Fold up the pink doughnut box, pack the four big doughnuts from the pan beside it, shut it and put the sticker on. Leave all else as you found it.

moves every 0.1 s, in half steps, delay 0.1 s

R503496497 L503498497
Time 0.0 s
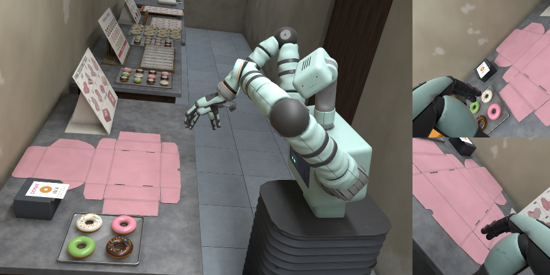C528 R518685617500600500401500486081t513490603i518589604m503590605e590588639 L513636526500600500599500514081t513510603i518411604m503410605e560592458

B500496499
B500486498
B501472497
L500496513 B501459495
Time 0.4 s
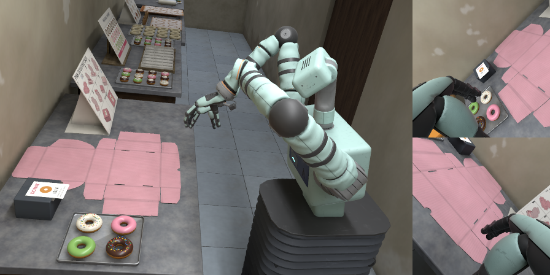C528 R518684620500600501401500486081t513490603i518589604m503590605e589588641 L513636529500600501599500514081t513510603i518411604m503410605e559592461

B501450493
R502502512 B501444492
B502441492
B502441492
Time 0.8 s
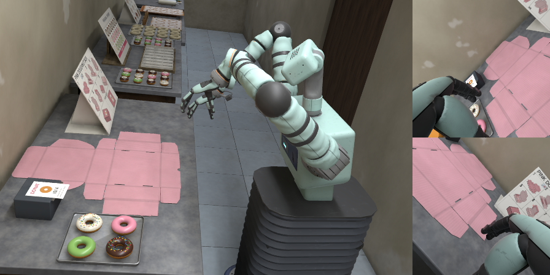C528 R516685647500600500401500488081t513490603i518589604m503590605e588588663 L509636556500600499599500512081t513510603i518411604m503410605e554592483

B501446493
R502496496 B501454494
B501465495
B500478497
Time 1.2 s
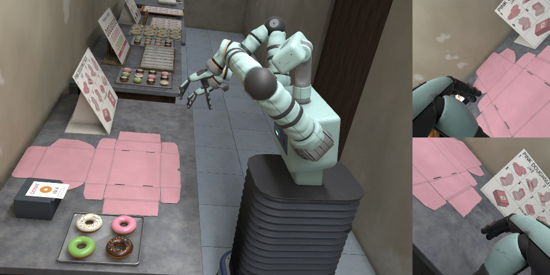C528 R514685672500600500400500490081t513490603i518589604m503590605e587588687 L505636581500600499600500510081t513510603i518411604m503410605e549592508

hold
hold
hold
hold
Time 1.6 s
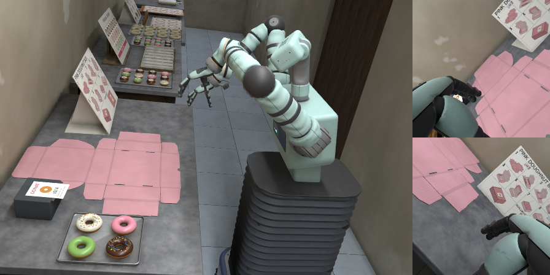C528 R514684674500600500400500490081t513490603i518589604m503590605e587588692 L505636583500600500600500510081t513510603i518411604m503410605e549592513

hold
hold
hold
hold
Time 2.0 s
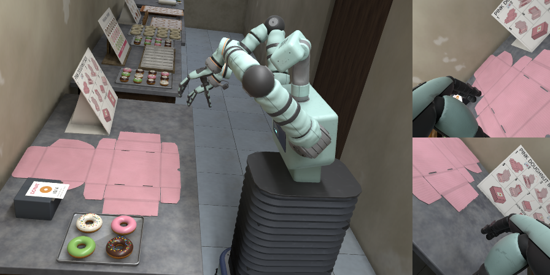C528 R514685675500600500400500491081t513490603i518589604m503590605e587588693 L505636585500600499600500509081t513510603i518411604m503410605e548592514

hold
R503488497e499498506 L503490497e507488505
R504474502e506488513 L506472501e522460508
R506460501500500503500e505476519 L508458501500500503500e529444510
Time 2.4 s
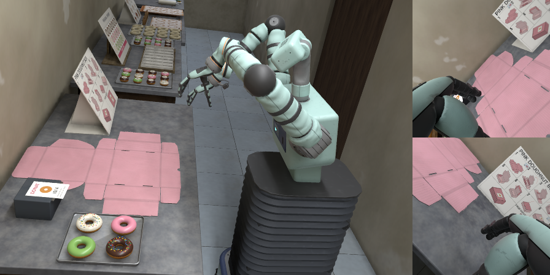C528 R514683675500600500400500491081t513490603i518589604m503590605e587588693 L505635584500600500600500510081t513510603i518411604m503410605e549591514

R506456501e502474524 L508456501e525444508
R503464497500500500500e497484531 L503466497500500500500e515454509
R500480497e493498526 L496484495500500497500e508474506
R497496497500500497500e494506515 L495498497e501492504
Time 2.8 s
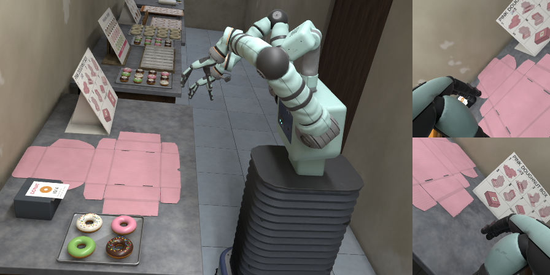C528 R515675675499600500400499491081t513490603i518589604m503590605e589582697 L506626585500600499600501510081t513510603i518411604m503410605e555579516

Re495506504 L496502498
hold
hold
hold
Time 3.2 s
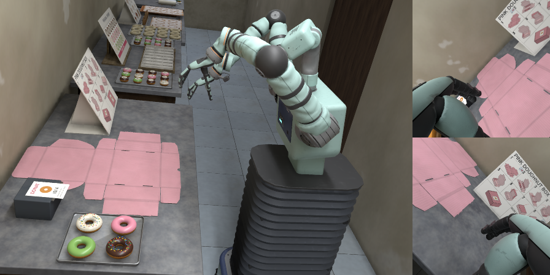C528 R514676675501600500400501491081t513490603i518589604m503590605e588583699 L505628584501600499600499510081t513510603i518411604m503410605e555578517

R481508490497494513500t500505501i500495501m500494500 L481518477501506502500t500495501i500505501m500506500
R454522478494490521500t500511501i500489501m500489500 L452544457501512502500t500489501i500511501m500511500
R439528472494488521500t500511501i500488501m500488500 L438556450501514502500t500489501i500512501m500512500
R436526472496486521500t500512500i500489500m500488500 L439556447501514502500t500488500i500511500m500512500
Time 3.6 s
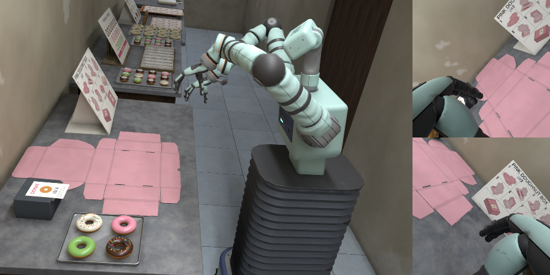C528 R507679672491600497401491485072t513497605i518581606m503582605e586593709 L498634579500600500600500504072t513503605i518419606m503418605e552582512

R437520474496486521500t500511500i500489500m500488500 L446552446503514503500t500489500i500511500m500512500
R439518475495486519500t500512500i500489500m500488500 L449550446504514505500t500488500i500511500m500512500
R437518474497484515500t500512500i500489500m500488500 L451550447504512505500t500488500i500511500m500512500
R433518469499484511500t500511500i500488500m500488500 L449552446504512505500t500489500i500512500m500512500
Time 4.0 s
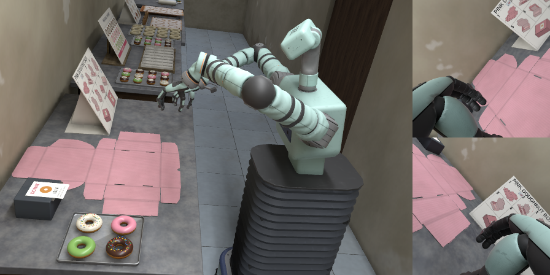C528 R492685666479597492406478475045t513510605i518567606m503567605e581628722 L485646568498600502600502493044t513490605i518433606m503433605e547595501

R429516467500484510500t500510500i500488500m500488500 L446554443504510505500t500490500i500512500m500512500
R428516469500484510500t500510500i500494500m500495500 L446556443505510506500t500490500i500506500m500505500
R428514469502484509500t500503500i500495500m500495500 L449554444504510507500t500497500i500505500m500505500
R431512469505484509500t500504500 L450552445502508509500t500496500m500502500
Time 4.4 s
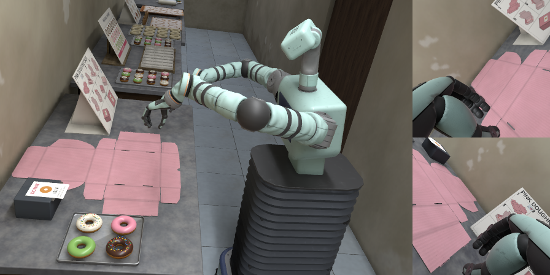C528 R476689660474596489411472464021t513522605i518556606m503556605e569648718 L472659556495600505599506484021t513478605i518444606m503444605e546608493

R432510470506486508500t500503499i500495499m500497499 L451552447503506510500t500497499i500505499m500503499
R431512469506486508500t500502500i500499500m500499500 L451554447505504509500t500498500i500501500m500501500
R429514467506488508500t500501500 L453554445503504510500t500499500
R429514467509490508500 L451556447503502513500e493544498
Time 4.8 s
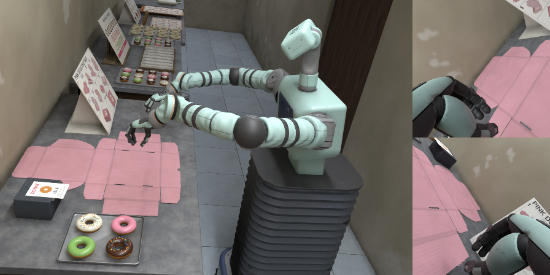C528 R460693653471595490417470453016t513525604i518552605m503553605e556656709 L460672544490599508597512480015t513475604i518448605m504447605e545620489

R432514468510492510500i500501500 L451558447503500513500i500499500
R432514468509496511500 L453556448501498514500
R434518466509498514500 L454556450501496517500
R435520465510498518500 L454558453501494517500
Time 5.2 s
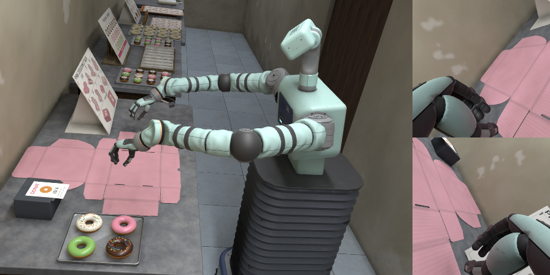C528 R444697646465594495422468447016t513525605i518553606m503553606e543661697 L449685532480598509596521480016t513475605i518446606m503447605e544630488

R435522465510500518500 L454560453500492518500
R437524467509502521500 L453562455499488521500
R438528465509504524500 L453562458499484524500
R445528467509506524500 L457558463499484524500
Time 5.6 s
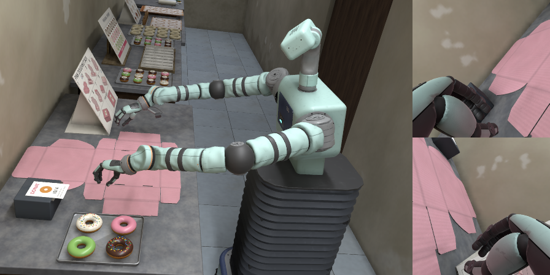C528 R428703639453588501427462444016t513525605i518554606m503553606e534665682 L437700522466594507593535487016t513475605i518446606m503447605e541643492

R469514478507504515500 L477536478499490514500
L496510495499496506500
hold
R505496503
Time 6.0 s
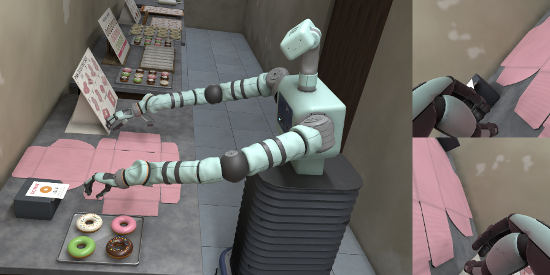C528 R422707635446584505429458444016t513525605i518554606m503553606e530667671 L432707517458591504590542492016t513475605i518446606m503447605e540653498

hold
hold
hold
hold
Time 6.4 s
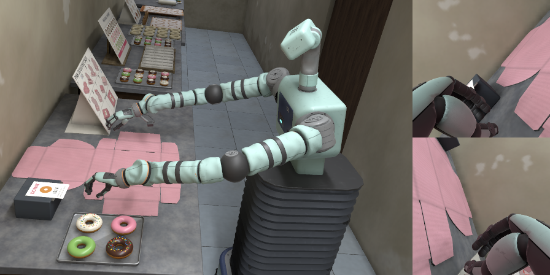C528 R422707635446584505429458444016t513525605i518554606m503553606e530667670 L432706518458591504590542492016t513475605i518446606m503447605e540654498

R507494499 L507494502
R510490500 L510492502
L510492502
hold
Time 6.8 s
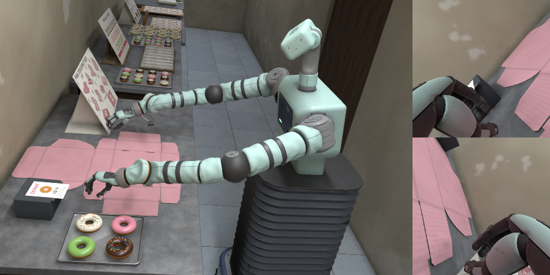C528 R422706635446584505429458444016t513525605i518554606m503553606e531668671 L432706518458591504590542492016t513475605i518446606m503447605e541654498

hold
R501530494 L500530500
R496558493 L496560501500498500500
R499546498 L498550501
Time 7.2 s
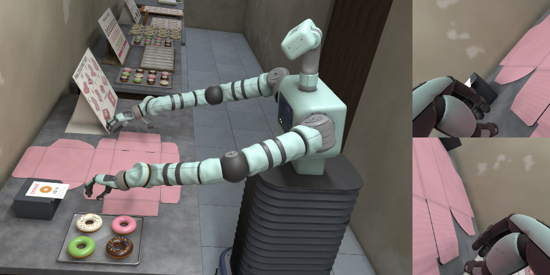C528 R422711635446584505429458444016t513525605i518554606m503553606e530668669 L432711518458591504590542492016t513475605i518446606m504447605e540655499

R508522501 L510526502
R528508500 L529510504
R546504499 L545506505
R561502502t503495502 L555502504t500506501
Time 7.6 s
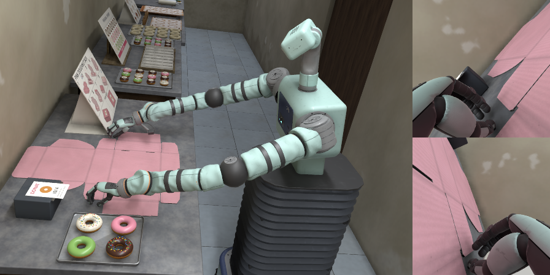C528 R424716635446584505429457444012t511529603i518554606m503553606e531670667 L435716518458591504590542493011t513470603i518446606m503447605e541661502

R570502507t503494502 L565500504500502500500t500507502
R574500509t503492502 L571498504t500509502
R576500508500502500500t504490502 L572498506t500510502e549518450
R577500509t504490502 L572500506500502500500
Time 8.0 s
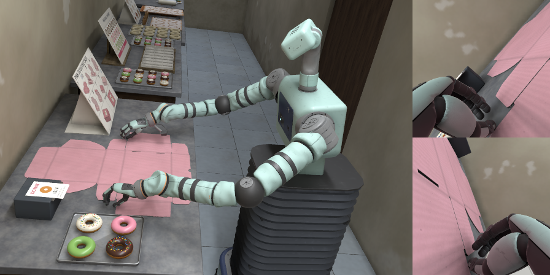C528 R439716636446584505429457444011t511530604i518554606m503553606e543682678 L448716519458591504590542492012t513471604i518446606m503447605e552668488

R577500509500502500500t504490502 L572500506t500509502
R576502508t504489502 L569502506t500509502
R574502509500502500500 L569502506500502500500t499509502
R574502509t504489502 L572502506t499510502
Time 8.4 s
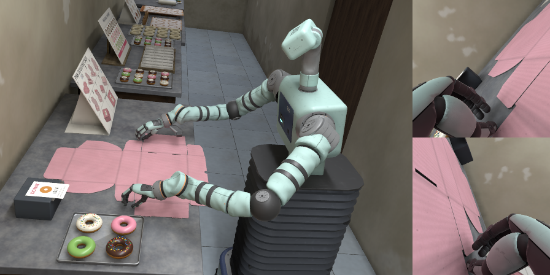C528 R456716637445584506429457445013t512528604i518554606m503553606e557691685 L463716520457590504590543491014t513473604i518446606m503447605e564671479

R576502508499502498500t504489502 L571502504499502498500e544504472
R576502508499504498500t504488502 L569504506e543502473
R572504509 L568504507500502500500t500511501e544506477
R556504509 L555504504
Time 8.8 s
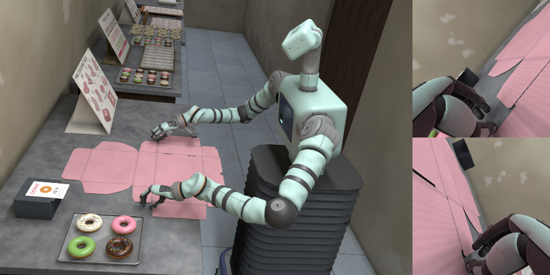C528 R472716638446584506428457446014t512527604i518554606m503553606e571696690 L479716522458590505590543490014t512473604i518446606m503447605e574673472

R538504505t504488502 L537502501t500512502
Rt504487502 L517502502t500512502
R503498503 L504498502t500512502
R494480502t504486502 L496480501
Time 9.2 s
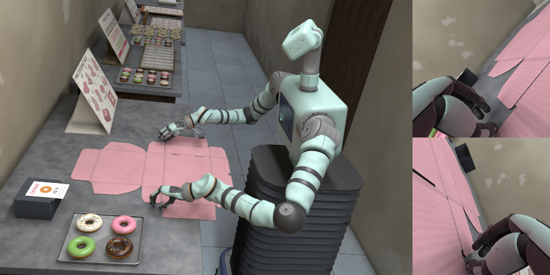C528 R479716638446584506427457446014t512527604i518554606m503553606e578698691 L485716522457590505590543490015t513474604i518446606m504447605e580673469

R495462497 L490462503500498497500
R522458467498504488500t501494500e477496491 L491454518508492491500t500502500
R552462434495506475500t498507499e473510467 L497460534513484481500t500494499
R566468420496504470500t497510499e473522447 L494466533518486475500t500491499
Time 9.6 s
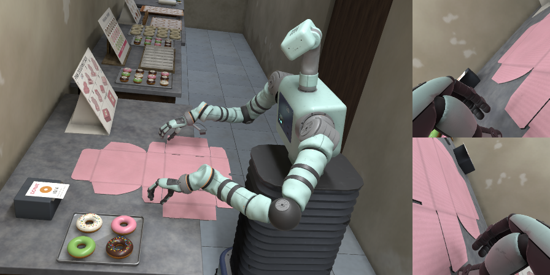C528 R481709633452587506424462448027t516514606i518554606m503553606e574697691 L483709524463592507592538496024t513484606i518446606m503447605e576670469

R568474416495502465500t497509499 L487472526521490472500
R567482414495500465500 L484478515523494474500
R567492414495498465500 L482484507524500475500
R565506416496498467500 L483492498525502477500
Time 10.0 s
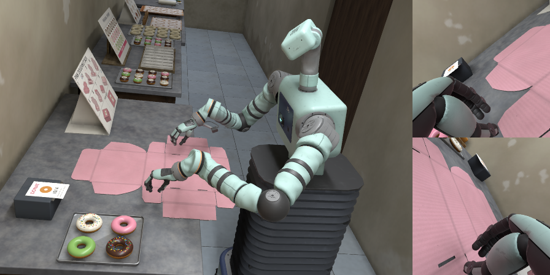C528 R496706614475597503416480450017t513524605i518554606m503553606e568702678 L480704530481596520598518507017t513476605i518446606m503447605e568666472

R567516414496498470500t500501500 L485502491529504479500
R564526414497496474500 L488514482533506483500
R556530423498496478500 L491526474534506491500
R535518454 L498538468535506495500
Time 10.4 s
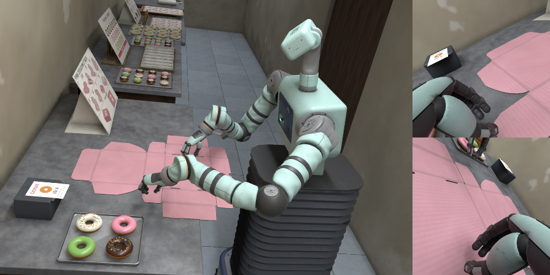C528 R511711595496600500415496448016t513525605i518554606m503553606e567706661 L477706528496591542600502505016t513475605i518446606m503447605e565662472

R513504484499500496500 L503546466533504499500
L504530479520500502500
R501498504500500500500
L503498503
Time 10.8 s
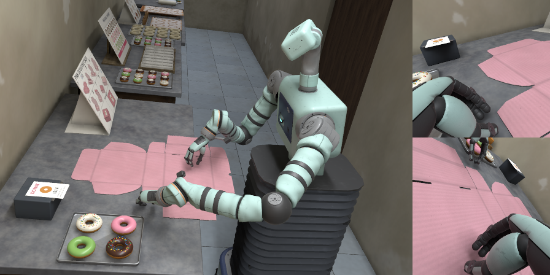C528 R514712591500600500415500448016t513525605i518554606m503553606e568708656 L477714522498581559600500503016t513475605i518446606m503447605e569667472

hold
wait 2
R500498503 L501498502
R497500503 L500498503
hold
